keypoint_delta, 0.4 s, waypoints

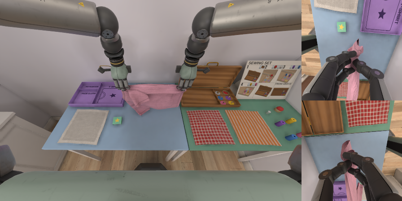R 175 396 405, -1 100 0, 0 0 -100, 0, tips 0 -10 143, 23 -12 141, 0 7 149, -23 -6 143. L -145 394 402, 0 100 0, 0 0 100, 1, tips 0 11 145, 23 2 144, 0 -8 148, -23 5 144. Base. Head 0 52. Camera 1443, 0 79 62, 100 0 0

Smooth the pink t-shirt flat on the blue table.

R501520526500500501500501501t500521488i500499499m500480490r500493496 L500520526500500497500500506t500474485i500509495m500519491r500507496 B500500500
